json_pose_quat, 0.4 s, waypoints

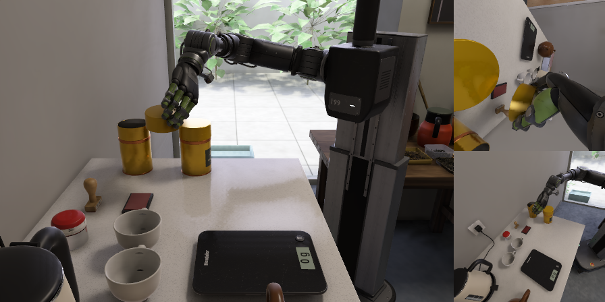R 649 -174 187, 67 -31 -68, 33 94 -11, 80, tips 16 2 114, 25 97 111, 6 98 114, -11 94 112, -29 91 94. Camera 1154 532 453, -65 -65 -39, -71 70 0
{"arm": {"position": [0.649, -0.174, 0.187], "rotation": [0.384, 0.132, 0.906, -0.117], "gripper": 0.080, "thumb": [0.016, 0.002, 0.114], "index": [0.025, 0.097, 0.111], "middle": [0.006, 0.098, 0.114], "ring": [-0.011, 0.094, 0.112], "little": [-0.029, 0.091, 0.094]}}

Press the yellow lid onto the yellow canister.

{"arm": {"position": [0.658, -0.274, 0.201], "rotation": [0.367, 0.203, 0.891, -0.177], "gripper": 0.066, "thumb": [0.019, 0.036, 0.112], "index": [0.023, 0.085, 0.113], "middle": [0.006, 0.085, 0.114], "ring": [-0.011, 0.092, 0.112], "little": [-0.029, 0.092, 0.094]}}
